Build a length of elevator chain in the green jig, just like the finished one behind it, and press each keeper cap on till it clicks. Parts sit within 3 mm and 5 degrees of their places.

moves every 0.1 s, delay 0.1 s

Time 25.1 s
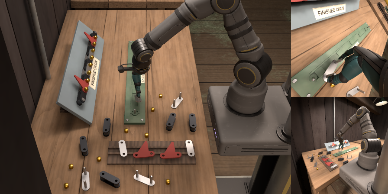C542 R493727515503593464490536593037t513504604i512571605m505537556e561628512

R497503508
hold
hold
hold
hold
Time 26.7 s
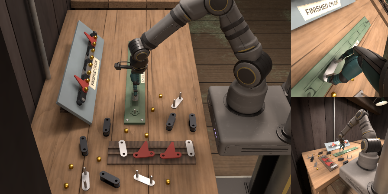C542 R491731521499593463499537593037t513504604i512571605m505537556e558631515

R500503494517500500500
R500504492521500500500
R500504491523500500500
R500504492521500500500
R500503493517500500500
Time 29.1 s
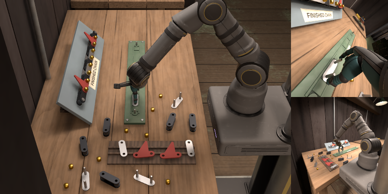C542 R492734518500600500499500600045t513500604i513578605m505536561e551633505

R500482495500497500500
R502478482500492500500m500500501
R503480466500486500500
R505487449500481500500
R506494437500478500500
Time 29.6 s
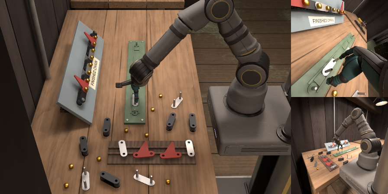C542 R492727511500600500489500599045t513500604i513578605m505536562e555630503

R506498431500478500500
R507500428500477500500e500499484
R507500427500478500500
R507500427499477500500
R507499427499477500500
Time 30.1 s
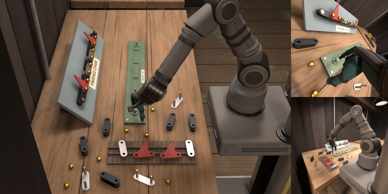C542 R495726483500600500459500591045t513500604i513578605m505536562e557628496

R507500427499477500500
R507499428500478500500
R507500428500478500500e488511480
R507500428500478500500
R507500428499477499500
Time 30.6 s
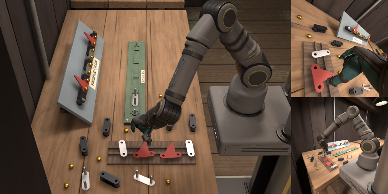C542 R497726453500600500432500574045t513500604i513578605m505536562e554631487

R506502432499477500500
R506505438500478500500
R504508452500481500500
R503508466500485500500
R502506482499490500500
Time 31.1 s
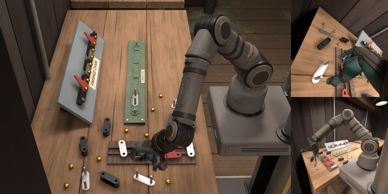C542 R500728428500600501414500550045t513500604i513578605m505536562e549637478

hold
R500501498
hold
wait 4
R500499502
R500499503
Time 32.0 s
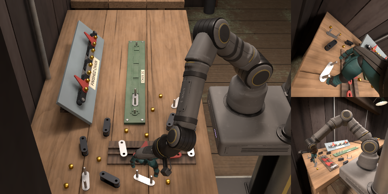C542 R500730424500600500411500545045t513500604i513578605m505536562e548638476

hold
hold
hold
hold
R499508501
R498516501e491510497
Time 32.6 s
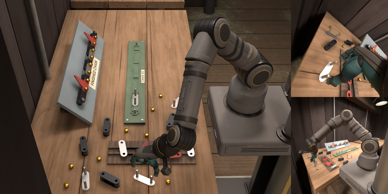C542 R500729425500600500411500545045t513500604i513578605m505536562e548638476

R499521501
R499520500
R500513501
R500507501
R500502501
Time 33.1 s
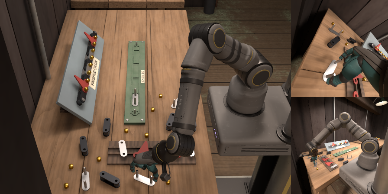C542 R500736425500600500411500545045t513500604i513578605m505536562e545642475

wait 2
Rt500504500i500496500
Rt500506500i500494500
Rt500506500i500494500
Rt500505500i500494500
Rt500502500i500497500
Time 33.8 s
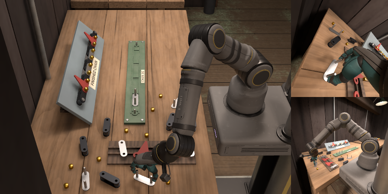C542 R500737425500600500411500545037t513505604i513573605m505536562e545642475

Rt500505500i500494500m500500498
Rm500500497
Rt500507500i500493500
Rm500500497
hold
Ri501493500m500500497
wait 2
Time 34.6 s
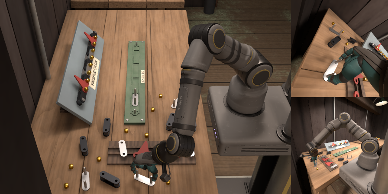C542 R500737425500600500411500545037t512505604i513573605m505537557e545642475

R499492502500501500500
R499484506500502499500
R498475518499506498500
R497470533498510497500
R496467550497514496500
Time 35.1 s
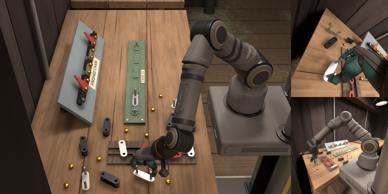C542 R500732427501600499412501548037t512505604i513573605m505536556e546640476

R495466561497516495500
R495466567497517495500e529472537
R495467569497517495500
R494468570496517495500
R494471571496517495500
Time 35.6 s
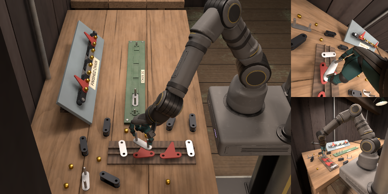C542 R498719452507600494425509566037t512505604i513573605m505536556e557628490

R494475570496517496500
R495480570496517496500
R495485570496517496500
R495491570495517496500
R495498570495517497500
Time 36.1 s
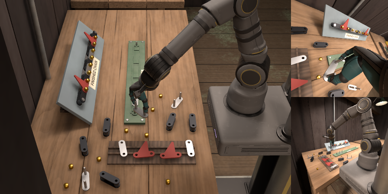C542 R496710479510598485443518580037t512505604i513573605m505536556e570622496

R495505570495517497500
R495513570495517498500
R495519570495517498500t502506500i500493500m500501499e487507524
R495524570495517498500
R495526570495517498500
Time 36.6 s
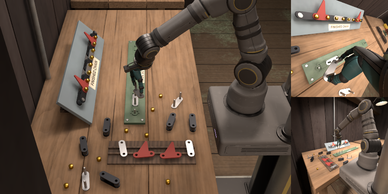C542 R494714510509596474467527590037t514505604i513572605m505537556e569623505

R495528570495517498500
R495527569495517499500t499506500
R496526566495517499500
R497523561495516500500
R498517547495514500500
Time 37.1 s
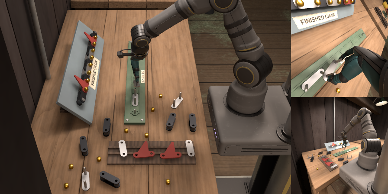C542 R492724534504594466487534593037t513505604i512572605m505537555e562629515

R498512533496511500500e494514520
R499506518498507500500
hold
R500500503
hold
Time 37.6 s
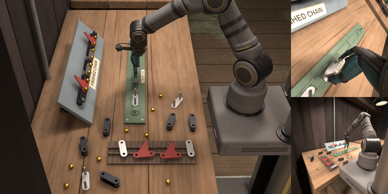C542 R491728545500593462499538593037t513505604i512572605m505537555e559634522

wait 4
R500500499
hold
hold
hold
R500503500500499500500
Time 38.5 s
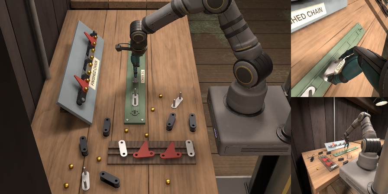C542 R491728545500593462499538593037t513505604i512572605m505537555e559634522

R500506500
R500508501
R499507502
R499504502502500500500t499506500i501493500
R499502500505500500500
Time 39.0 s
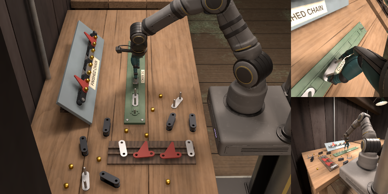C542 R491731546500593462498538593037t513505604i512572605m505537555e558635523

R500502497512500500500
R500503494517500500500
R500504491522500500500
R500505490523500500500
R500505491521500500500
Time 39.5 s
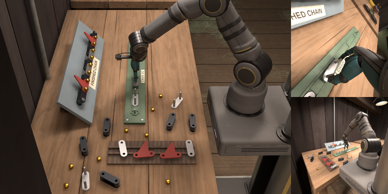C542 R491733544500599484498516599037t512505604i513572605m505537555e555633515

R499504493517499500500
R499502495
R500501497505500500500
hold
hold
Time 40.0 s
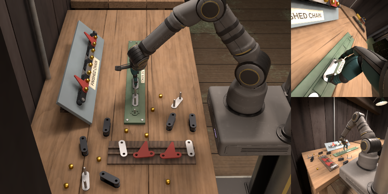C542 R491734543500600499498501600037t512505604i513572605m505537555e552634511

hold
Rt500505500i500495500
Rt500502500i500498500
Rt500499500i500501500
Rt500498500i500501500
Rt500498500i500501500
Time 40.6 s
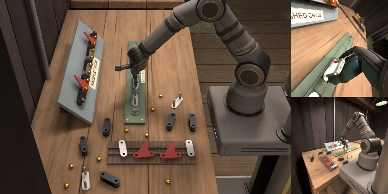C542 R491734542500600499498501600039t512504604i513574605m505537555e552634511

Rt500497500i500502500
Rt500495500i500505500m500500501
Rt500497500m500499504
Ri500502500m500500505
Rm500500504
R499498500m500500503
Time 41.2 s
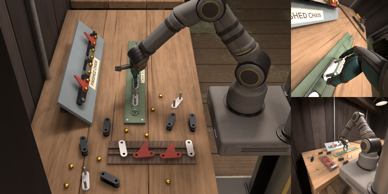C542 R491734542500600499498501600046t512500604i513579605m505537560e552634511

R499489499500498500500
R499480497500495500500
R496475488500486499500m500500501
R493476477501477497500
R489484465501469496500
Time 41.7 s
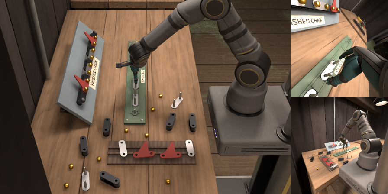C542 R490727539501600500486501599045t512500604i513579605m505537562e556630509

R487491457501465496500
R486497453501463496500e508493493
R485499451502463497500
R485500451502463497500
R485500450502463497500
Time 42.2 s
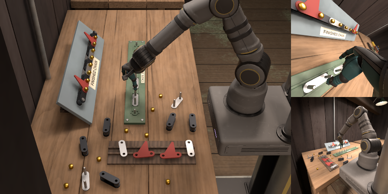C542 R485725523506600504444500583045t512500604i513579605m505537562e560628506

R485500450502463497500
R485500450503463498500
R485500451503463498500
R486500451503462498500
R486500451503462499500
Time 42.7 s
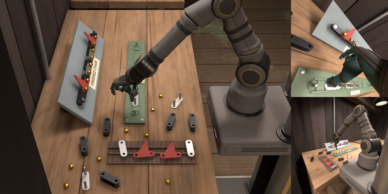C542 R479725503506599511410500544045t512500604i513579605m505537562e560627503

R486499450503463499500
R486499450504463500500e491506502
R486500451504463500500e489508503
R486500452504463501500e487509505
R486500451503463501500
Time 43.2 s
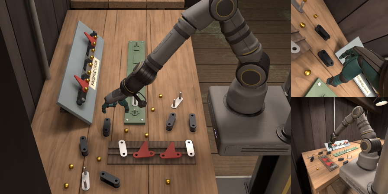C542 R473725483499598518400501493045t512500604i513579605m505537562e557629502

R486500451503463501500
R486500451503463501500
R486499452503462502500
R486499452503462503500
R486499452502462503500
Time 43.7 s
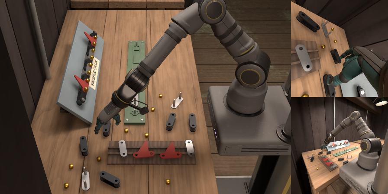C542 R467725461486597519420501440045t512500604i513579605m505537562e547637507

R486500452502463503500
R486500453502463503500
R486500453502462504500
R486499453501462504500
R486500454501462505500
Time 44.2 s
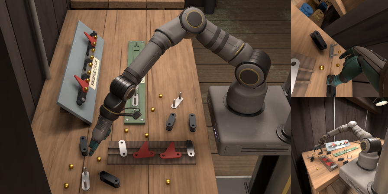C542 R461725443475596513456501410045t512500604i513579605m505537562e537651513

R487505456500462505500
R488511460500463505500
R491515469500468504500
R494515479500475503500
R497510489500484502500
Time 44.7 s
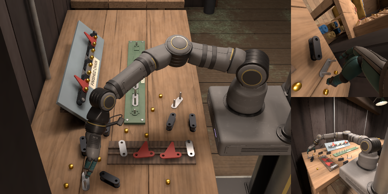C542 R456729425467594498507500400045t512500604i513579605m505537562e527676502

hold
hold
hold
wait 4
R500499502
hold
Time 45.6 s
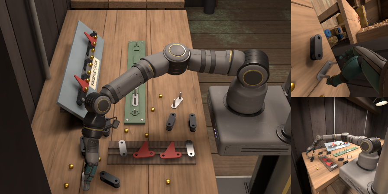C542 R456730424466594495514500401045t512500604i513579605m505537562e526678500

hold
hold
hold
R498508499
R496515499499500500500
R494520498
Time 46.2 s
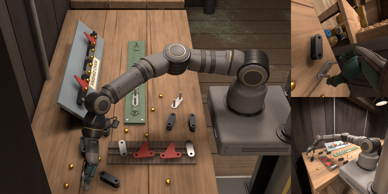C542 R455731424466594495514500401045t512500604i513579605m505537562e526678500

R493518499
R495512500
hold
hold
hold
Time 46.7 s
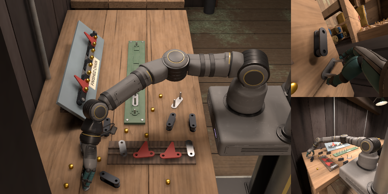C542 R453737424466594495514500401045t512500604i513579605m505537562e526683497

hold
Rt501506500i500494500
hold
Rt500505500i500494500
Rt500505500i500494500
Rt500503500i500496500
Rt500506500i500494500m500500498
Rm500500497
Rt500506500i500493500
Rm500500497
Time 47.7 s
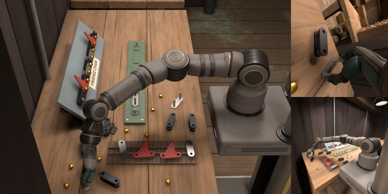C542 R453737424466594495514500401037t513505604i513573605m505537560e526683497

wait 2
R501485502500502500500m500500498e500495505
R501471505501505500500
R504459515502514500500
R507458527503523500500
R511467542503531500500
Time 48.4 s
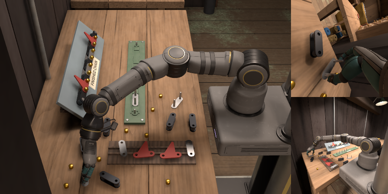C542 R454730425466594497509500400037t513505604i512572605m505537556e526679500

R514477552504535499500
R516488558504537498500e530440529
R516495560504538498500e532443517
R516499560503538498500
R515500560503538497500
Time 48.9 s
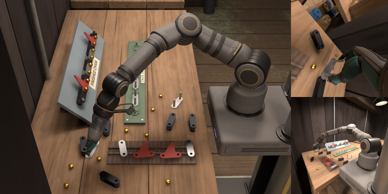C542 R459721448471594520458507409037t513505604i512572605m505537556e538651514

R514499560503538497500
R513499560503538496500
R513499560503538496500
R513499560503538496500e520479494
R513499561503538496500e516484497
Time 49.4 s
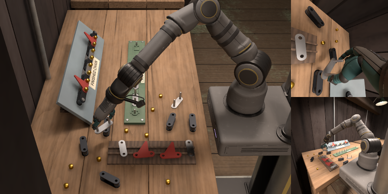C542 R465721470488593533422512439037t513505604i512572605m505537556e548638511

R513499561502538496500e513488500
R513499562501537496500e511491501
R513499561501537496500e508494503
R513499562501537495500
R514500562500538495500
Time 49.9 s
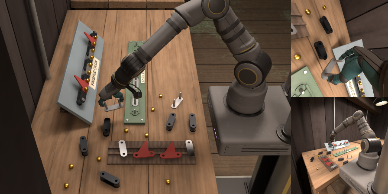C542 R471721495512593536403518486037t513505604i512572605m505537556e553633511

R514500563500538495500
R514500563499537496500
R513499563499537496500
R514500563498537496500
R514500564498538496500e496512517
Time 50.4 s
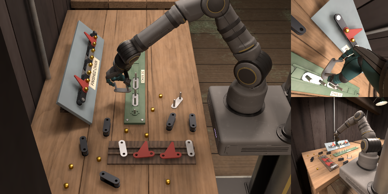C542 R478721519534591522410524536037t513505604i512572605m505537556e554633514

R515500563498537496500e495514519
R515500564497537496500e494516521
R515499564497537497500e494517521
R515500564497537497500
R516503563497537498500
